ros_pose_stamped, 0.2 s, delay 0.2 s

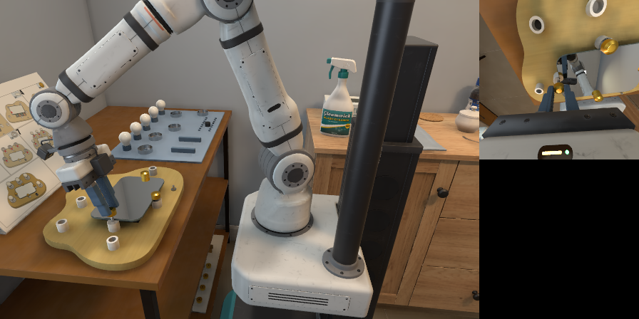R 429 184 859, -28 3 -96, -6 -100 -1, 20. Base. Camera 81 702 1261, 12 -88 -46, -99 -13 0
pose: {position: {x: 0.4289, y: 0.1840, z: 0.8590}, orientation: {x: -0.989, y: 0.030, z: 0.143, w: 0.009}}
gripper: {position: 0.0197}
base: {forward: 0.0000, left: 0.0000, turn_left: 0.000}

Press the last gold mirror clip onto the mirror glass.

pose: {position: {x: 0.4296, y: 0.1858, z: 0.8465}, orientation: {x: -0.989, y: 0.029, z: 0.143, w: 0.009}}
gripper: {position: 0.0000}
base: {forward: 0.0002, left: 0.0000, turn_left: 0.000}
